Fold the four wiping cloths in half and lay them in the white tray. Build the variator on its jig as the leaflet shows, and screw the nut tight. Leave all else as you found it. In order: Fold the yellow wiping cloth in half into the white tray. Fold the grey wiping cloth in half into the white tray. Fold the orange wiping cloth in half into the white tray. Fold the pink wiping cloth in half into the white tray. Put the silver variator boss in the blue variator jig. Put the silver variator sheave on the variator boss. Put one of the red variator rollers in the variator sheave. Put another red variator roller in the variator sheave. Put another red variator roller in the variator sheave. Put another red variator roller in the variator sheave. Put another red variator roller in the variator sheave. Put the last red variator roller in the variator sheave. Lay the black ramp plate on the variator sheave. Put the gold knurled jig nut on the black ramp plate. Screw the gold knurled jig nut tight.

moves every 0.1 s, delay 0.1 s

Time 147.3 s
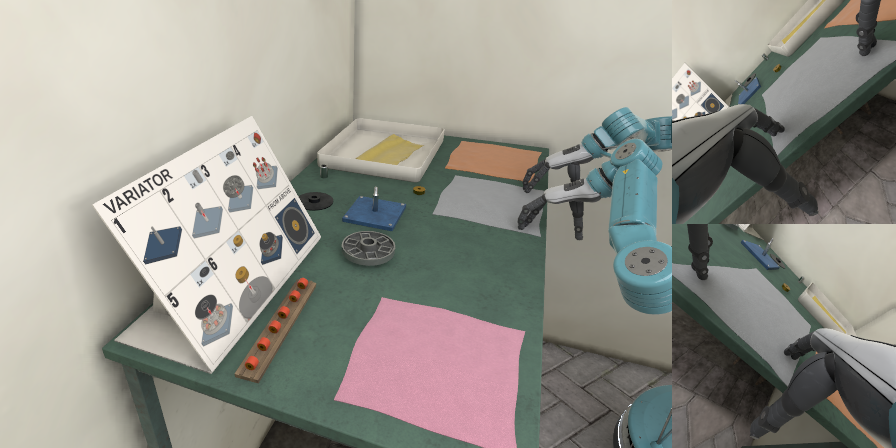C530 R640636527494600502407494537096t515488623i521606624m504610624e721610562 L621636481494600502593506463096t515513623i521397625m504391625e625613405

Li500496499m500507502
Rm500490502
Lm500507502
Rm500489502 Li500501500m500508501
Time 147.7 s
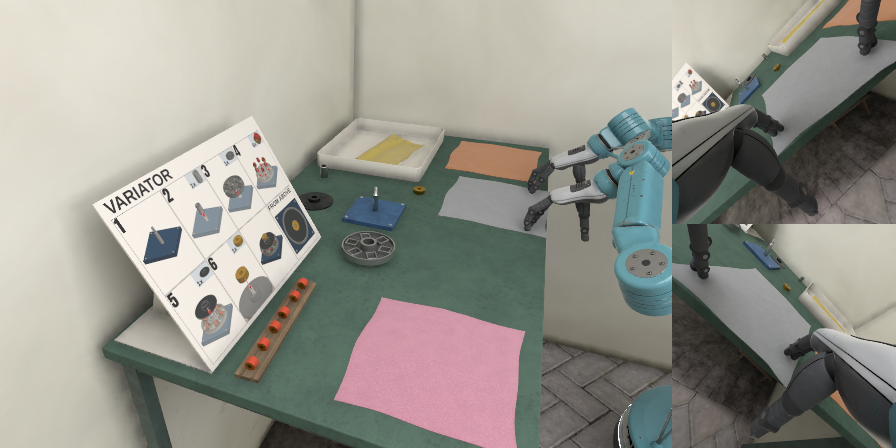C530 R642636527494600502407493537096t515488623i521606624m504610625e722610562 L624636480494600502593506463096t515513623i521394624m504391625e626614405

Li500501500
Rm500489501
Rm500489501 Lm500508501
Rm500489501
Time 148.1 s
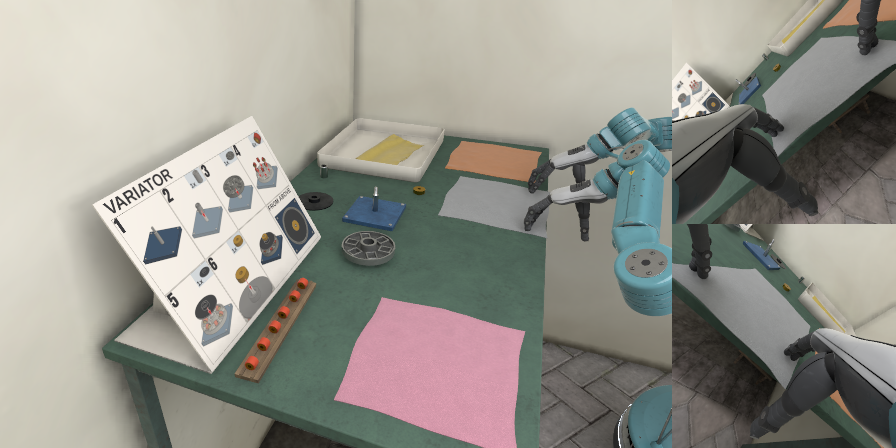C530 R642636527494600502407493537096t515488623i521606624m504607625e722610562 L624636480494600502593506463096t515513623i521394624m504393625e626614405

Rm500490502 Lm500508501
hold
hold
hold
Lm500508502
hold
hold
hold
Rm499491502
hold
hold
hold
hold
Rm500491501
hold
hold
Rm500492501
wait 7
Lm500507501
hold
Rm499493500
hold
R502503499 L503503499
R504503498 L508503497
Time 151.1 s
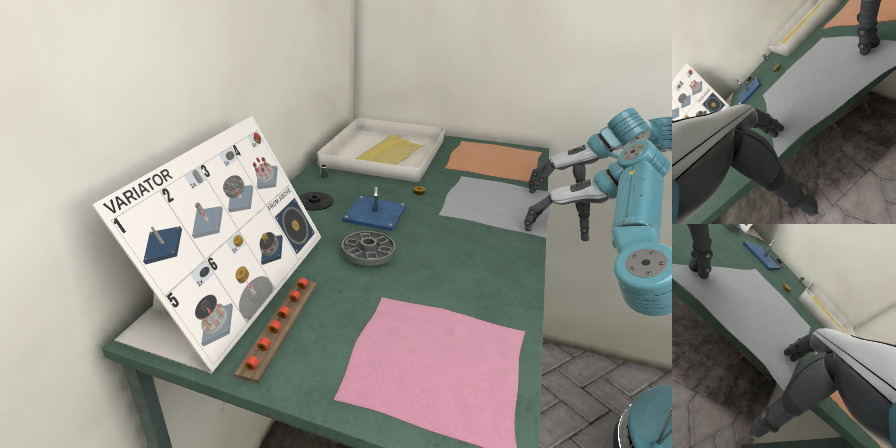C530 R642636527494600502407493537096t515488623i521606624m504606625e722610562 L624636480494600502593506463096t515513623i521394624m504394625e626614405

R506503498 L512502496
R507503498m500493502 L514502495
R508502497 L515503495m499508501
R508502497 L515503494
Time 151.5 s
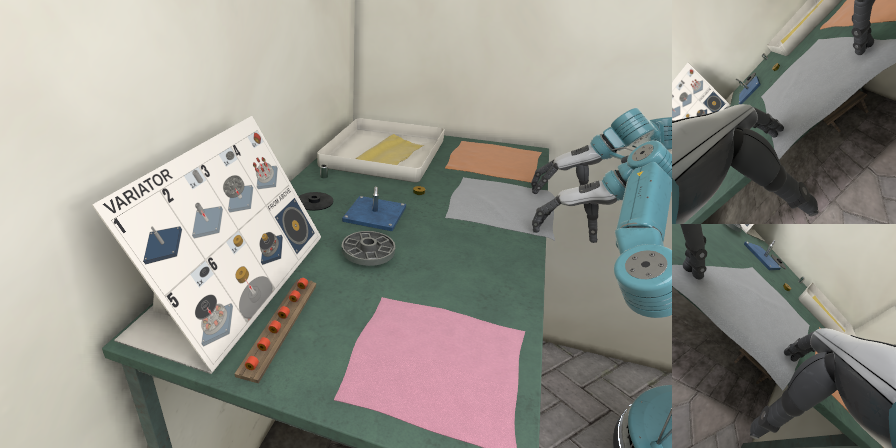C530 R644636526494600502407493537096t515488623i521606624m504607625e723610562 L628636479494600502593506463096t515513623i521394624m504394625e626615405

R506503498 L512503495
R504503499 L507503497
R502503499
hold
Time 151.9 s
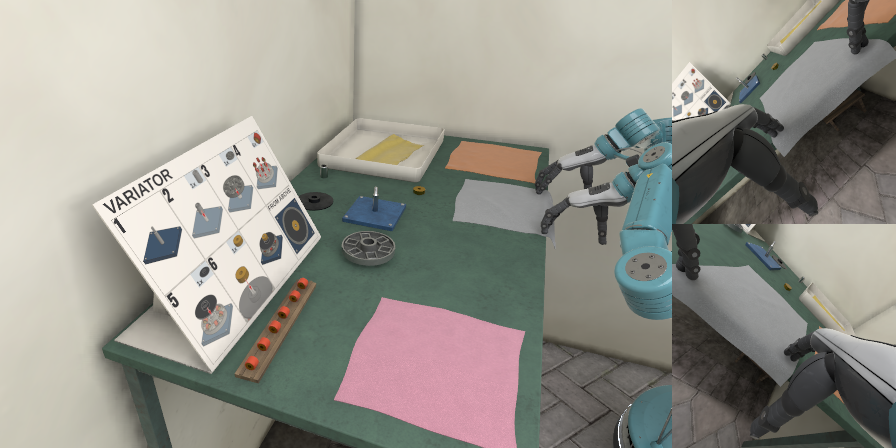C530 R646636525494600502407493537096t515488623i521606624m504607625e724610563 L632636477494600503593507463096t515513623i521394624m504393625e627616406

Rm500491502
Le494491499
Lm500509501
L501502500
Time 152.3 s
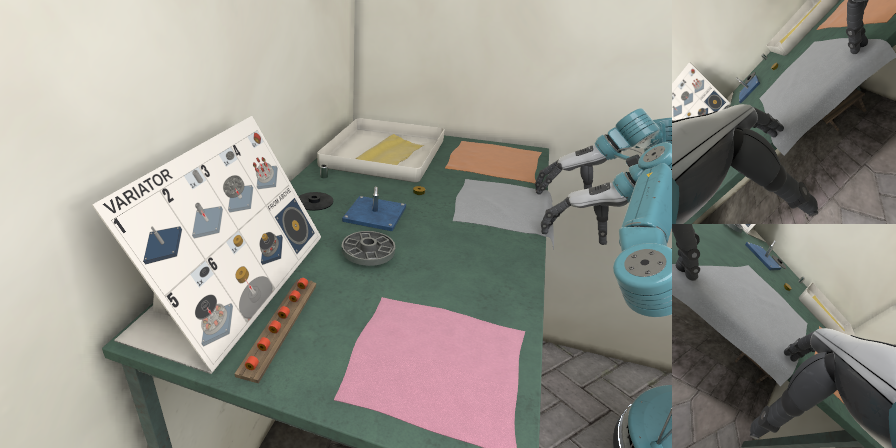C530 R646636525494600502407493537096t515488623i521606624m504607625e724611563 L632636477494600502593507463096t515513623i521394624m504393625e626615406

Rm501491501
hold
hold
hold
hold
Lm500508502
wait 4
Rm500492501
hold
Lm500507501
R501503499500500499500t500509501i500491501m500497500 L501503500500501499500t500496502i500510502m500502501
R502503499500500501500t500514501i500486501m500499500 L500503500500501501500t500490502i500515502m500501500
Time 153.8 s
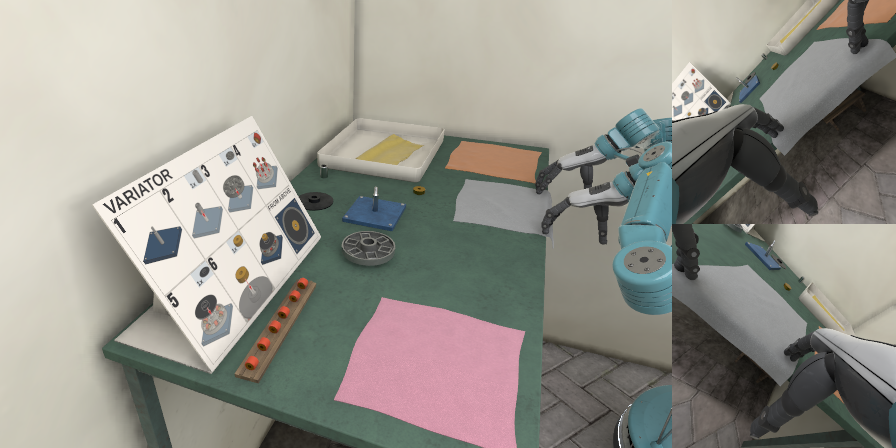C530 R646636525494600502408493537096t515488623i521606624m504606625e724611563 L632636477494600502593506463096t515513623i521394624m504394625e625614406

R503503499501500504500t500506501i500496501m500498500 L500503500501501504500t500488501i500514501m501500500
R504502499503500507500t500501500i500498500 L499502501503501507500t500487501i500505500
R504502499504501510500t500503500i500494500m500492500 L497501502505501510500t500495501i500499500m500501500
R503502500505501513500i500495500m500488500 L497501502505502512500t500500501i500501500m500503500
